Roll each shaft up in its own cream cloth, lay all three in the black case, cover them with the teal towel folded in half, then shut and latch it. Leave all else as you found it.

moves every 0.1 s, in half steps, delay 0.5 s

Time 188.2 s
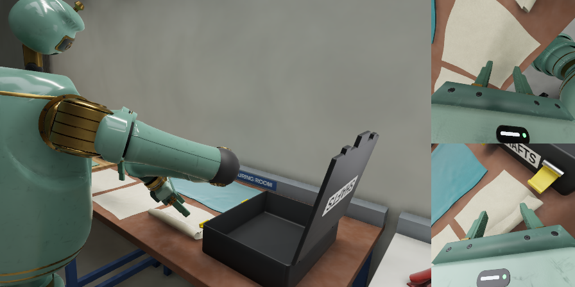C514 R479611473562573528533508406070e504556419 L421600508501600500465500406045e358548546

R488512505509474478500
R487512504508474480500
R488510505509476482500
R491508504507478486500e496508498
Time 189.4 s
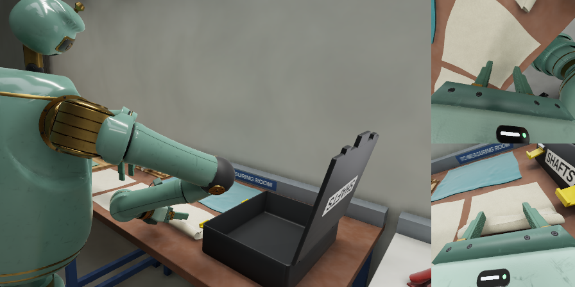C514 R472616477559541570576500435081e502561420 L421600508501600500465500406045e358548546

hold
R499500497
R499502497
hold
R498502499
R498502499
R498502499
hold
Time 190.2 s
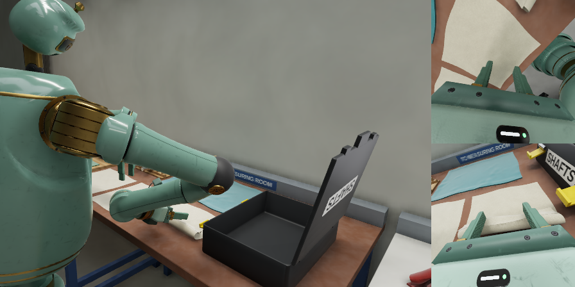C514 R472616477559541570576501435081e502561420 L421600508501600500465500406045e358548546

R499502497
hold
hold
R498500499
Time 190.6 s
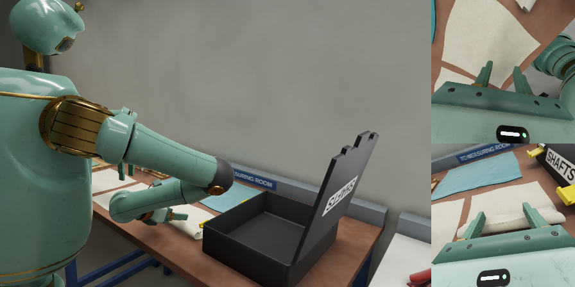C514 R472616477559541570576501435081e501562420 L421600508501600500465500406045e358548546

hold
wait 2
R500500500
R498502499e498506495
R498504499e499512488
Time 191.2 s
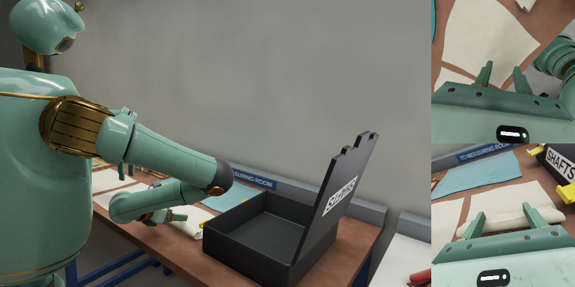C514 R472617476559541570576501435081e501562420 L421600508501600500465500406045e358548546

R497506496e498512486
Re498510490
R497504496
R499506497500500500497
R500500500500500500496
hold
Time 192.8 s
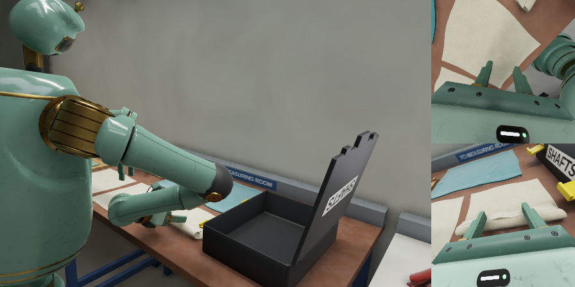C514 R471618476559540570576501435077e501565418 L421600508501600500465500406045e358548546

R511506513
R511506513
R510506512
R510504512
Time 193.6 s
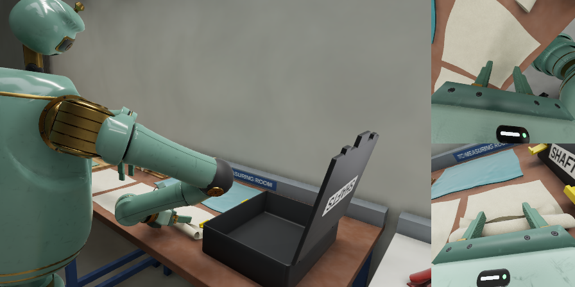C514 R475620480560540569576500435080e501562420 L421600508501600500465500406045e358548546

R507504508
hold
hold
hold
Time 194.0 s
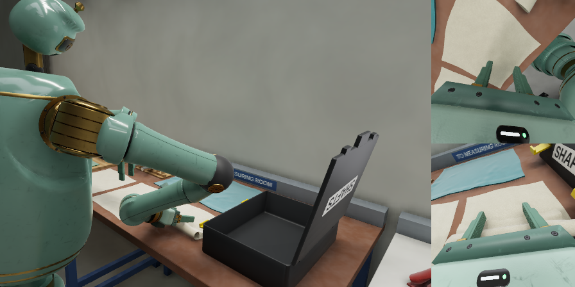C514 R477622483560540569576500435080e501561422 L421600508501600500465500406045e358548546

R499496497
R496492495e505504487
R490486488500498500500e505512473
R485482481
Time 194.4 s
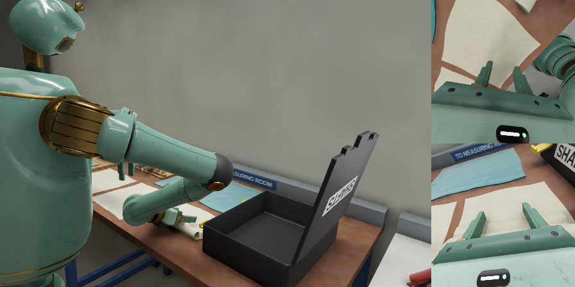C514 R479623485560541569576500435080e501560423 L421600508501600500465500406045e358548546

R481482476
R477484475
R479488476
R484490478
R488496485
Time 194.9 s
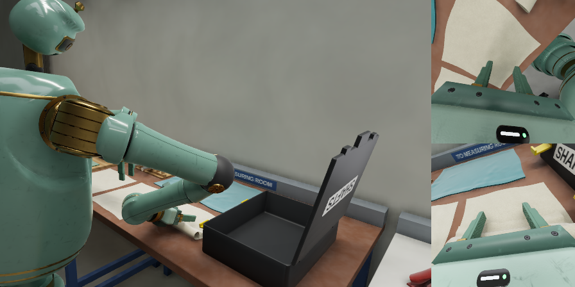C514 R478621484559541569576500435080e502561420 L421600509501600500465500406045e358548546

R491500491
hold
hold
hold
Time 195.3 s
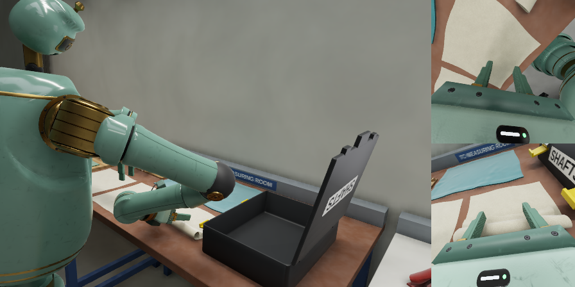C514 R473618478559541570576500436080e502564416 L421600508501600500465500406045e358548546

R498502499
hold
R499504497
R499504497
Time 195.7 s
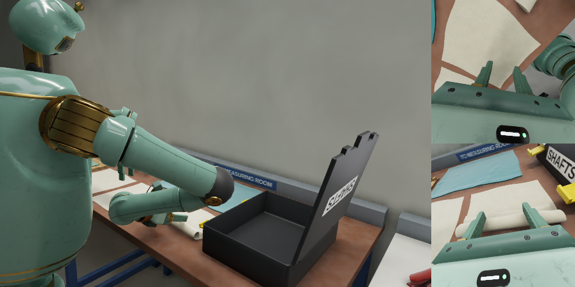C514 R472617476559541570576500436080e501566414 L421600508501600500465500406045e358548546

R499504497
R498504499
R497506496
R497506496
R500498500
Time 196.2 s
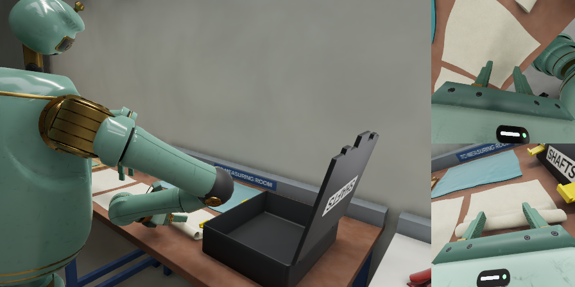C514 R472618476559541570576500436080e501566414 L421600508501600500465500406045e358548546

hold
R500500500
R500500500500500500500
hold
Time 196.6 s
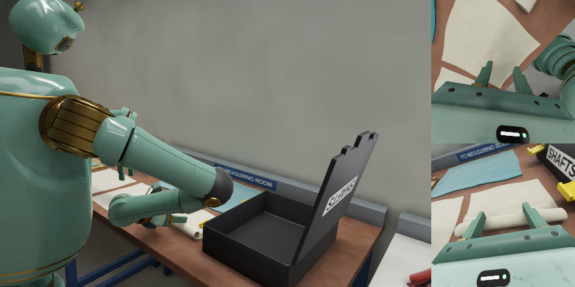C514 R471618476559540570576501435080e501567414 L421600508501600500465500406045e358548546

hold
R499500497
hold
R499502497
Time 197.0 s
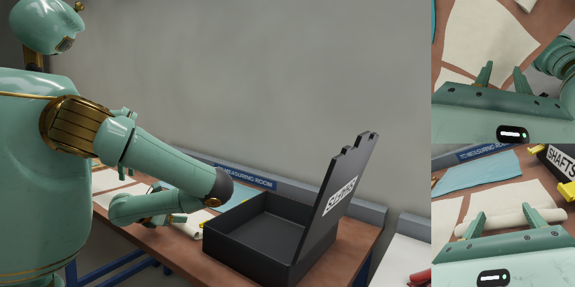C514 R471618476559540570576500435080e501567414 L421600508501600500465500406045e358548546

hold
R500504500
R502504501
R503504504
R505506507
R509508509
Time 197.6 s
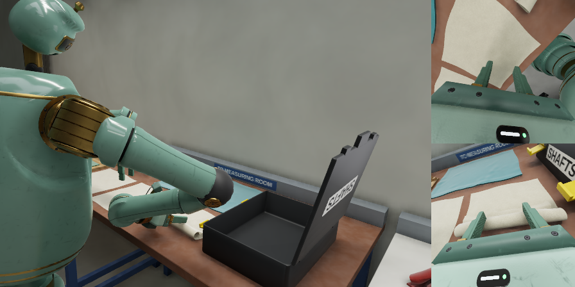C514 R471618476559540570576501435080e501567414 L421600508501600500465500406045e358548546

R509508509
R509508509
R507508508
R507508508
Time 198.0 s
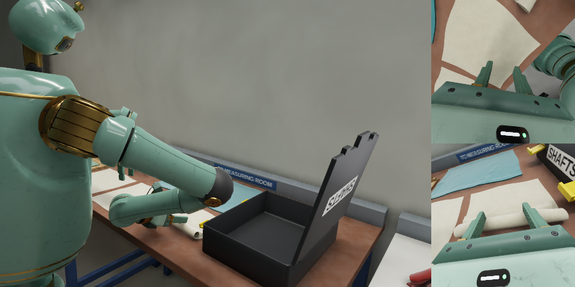C514 R472619477559540570576501435080e501567414 L421600508501600500465500406045e358548546

R507508508
R509508509
R509510509
R507508508
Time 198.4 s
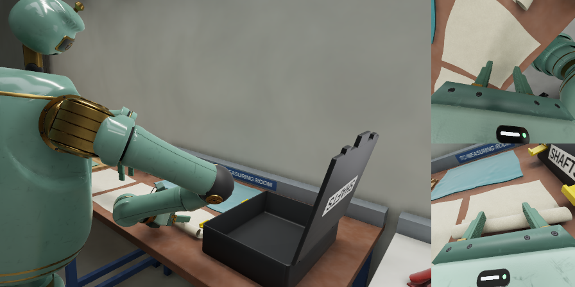C514 R474619479559540570576501435080e501565416 L421600508501600500465500406045e358548546

R506508505
hold
hold
hold
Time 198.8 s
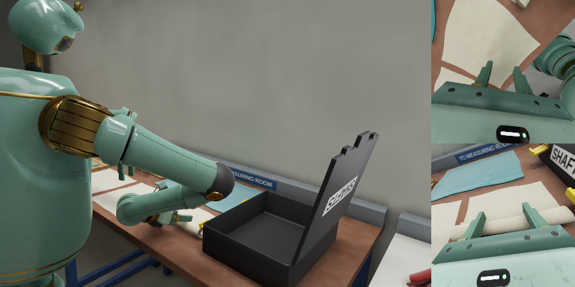C514 R476620481559540570576501435080e502564417 L420600508501600500465500406045e358548546

R502506501
R504506505
R507506508
R511508513
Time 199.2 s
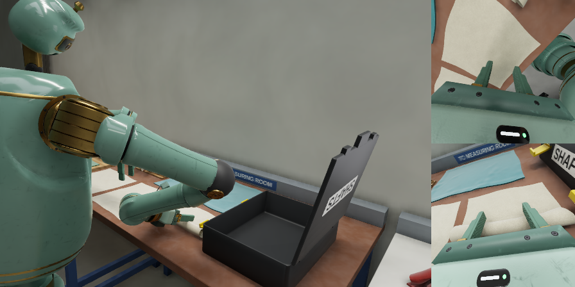C514 R477620482559540570576501435080e502563417 L420600508501600500465500406045e358548546

R514510516
R514512516
R513512514
R511510513
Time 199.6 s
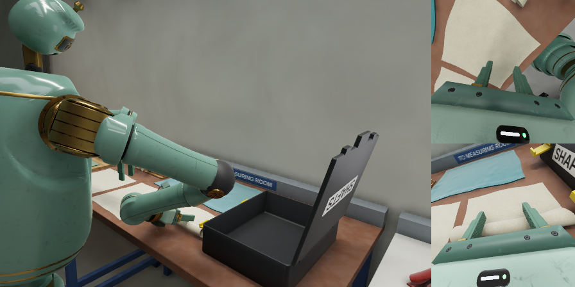C514 R477620483559540570576501435080e502563418 L420600508501600500465500406045e358548546

R513512514
R515512515
R513510514
R513510514
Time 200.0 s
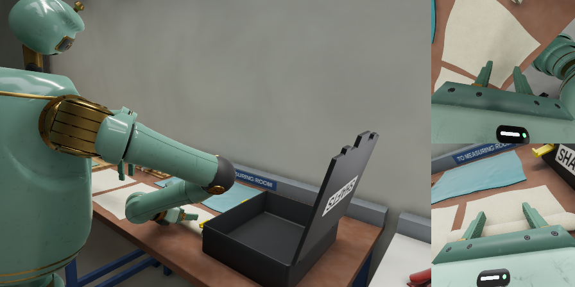C514 R480621486559540570576501435080e502561419 L421600508501600500465500406045e358548546

R511512513
R508510511
R504508505
R502506501
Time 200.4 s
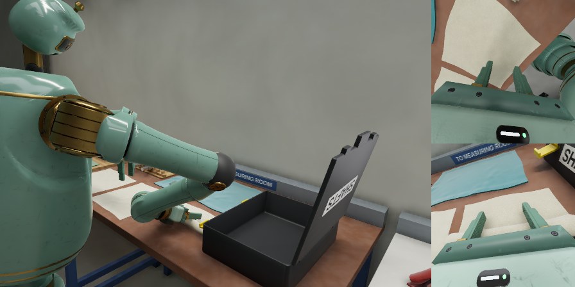C514 R483622490559540570576501436080e502559421 L420600508501600500465500406045e358548546

hold
hold
hold
R500498500
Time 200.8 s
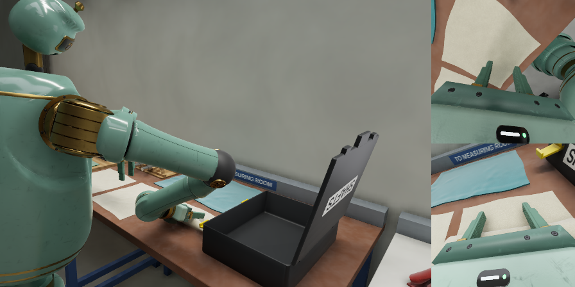C514 R485623492559541570576501435080e502558422 L421600508501600500465500406045e358548546

R500496500e500506491
R496490495e502512483
R488484485e505514478
R478478473
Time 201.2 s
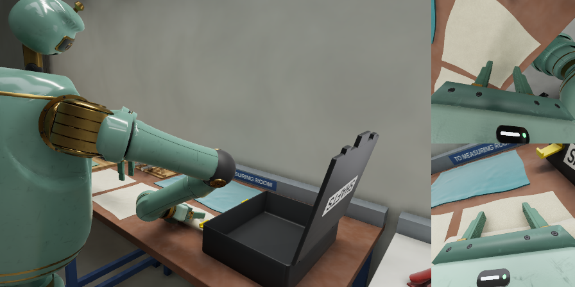C514 R486623493559541570576501436080e502558422 L421600508501600500465500406045e358548546

R472478467
R474484468
R481490476
R487500486
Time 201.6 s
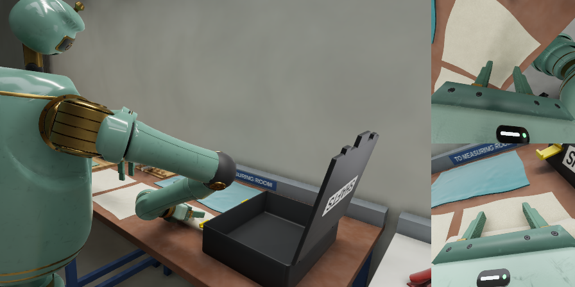C514 R485622492559541570576500436080e503559421 L421600508501600500465500406045e358548546

R494506495
R496506498
hold
hold
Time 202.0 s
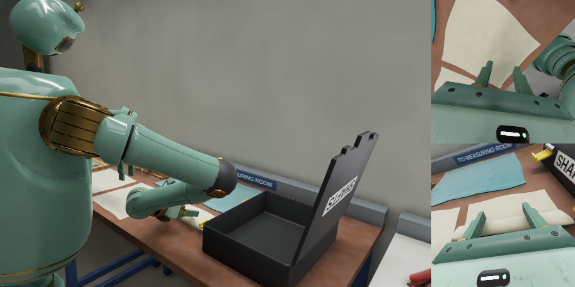C514 R480618486559541570576500436080e503561416 L421600508501600500465500406045e358548546

R499504497
hold
hold
hold
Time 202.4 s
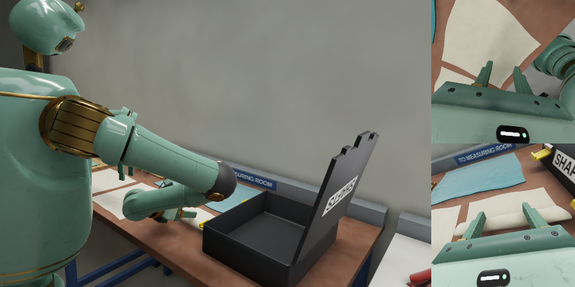C514 R479618485559540570576500435080e503563415 L421600508501600500465500406045e358548546

R502506501
R506506505
R510510512
R514512516
R514512516
R514512516
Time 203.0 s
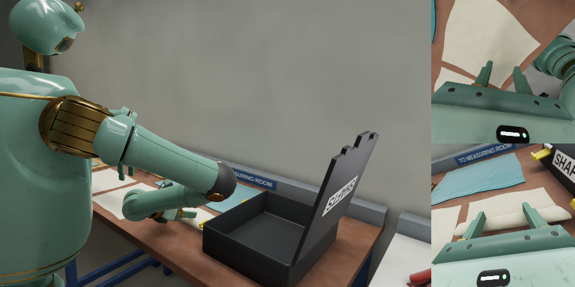C514 R479618484559540570576501435080e503563415 L421600508501600500465500406045e358548546

R514514516
R516514517
R516514517
R516514517
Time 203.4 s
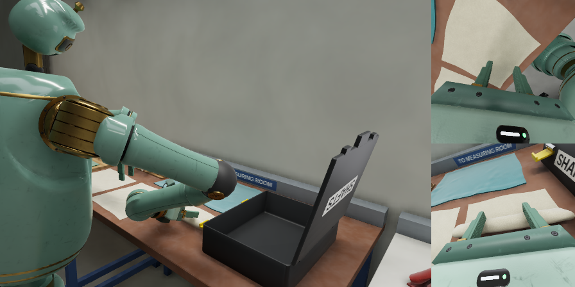C514 R481619487559539570576501435080e503562416 L421600508501600500465500406045e358548546

R516516517
R516514517
R514514516
R516514517
